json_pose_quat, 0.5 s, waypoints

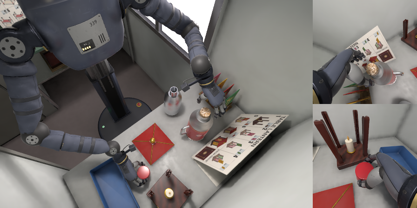R 550 -105 64, 26 51 -82, 89 -47 0, 58, tips 15 11 124, 24 83 125, 6 85 125, -10 43 56, -22 41 51. L 525 276 318, 1 -1 -100, -99 -14 -1, 84, tips 15 3 124, 21 -97 126, 4 -96 125, -12 -97 122, -27 -96 107. Base. Camera 690 -97 1064, -38 24 -89, 58 82 -2
{"right": {"position": [0.550, -0.105, 0.064], "rotation": [0.156, -0.817, -0.493, -0.256], "gripper": 0.058, "thumb": [0.015, 0.011, 0.124], "index": [0.024, 0.083, 0.125], "middle": [0.006, 0.085, 0.125], "ring": [-0.010, 0.043, 0.056], "little": [-0.022, 0.041, 0.051]}, "left": {"position": [0.525, 0.276, 0.318], "rotation": [0.002, 0.756, -0.655, 0.008], "gripper": 0.084, "thumb": [0.015, 0.003, 0.124], "index": [0.021, -0.097, 0.126], "middle": [0.004, -0.096, 0.125], "ring": [-0.012, -0.097, 0.122], "little": [-0.027, -0.096, 0.107]}, "base": [0.000, 0.000, 0.000]}

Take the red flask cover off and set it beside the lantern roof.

{"right": {"position": [0.550, -0.105, 0.040], "rotation": [0.149, -0.823, -0.482, -0.260], "gripper": 0.043, "thumb": [0.018, 0.033, 0.121], "index": [0.023, 0.071, 0.124], "middle": [0.006, 0.075, 0.123], "ring": [-0.010, 0.044, 0.056], "little": [-0.021, 0.041, 0.052]}, "left": {"position": [0.526, 0.273, 0.315], "rotation": [0.000, 0.744, -0.668, -0.001], "index": [0.021, -0.097, 0.125], "middle": [0.004, -0.097, 0.125], "little": [-0.027, -0.098, 0.106]}}
